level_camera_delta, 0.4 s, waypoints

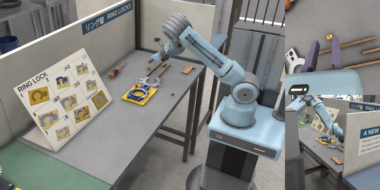R 66 759 1524, -62 65 43, 58 3 81, 28. Camera 1679, 0 55 83, 100 0 0

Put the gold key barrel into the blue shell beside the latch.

R480542509501508499500
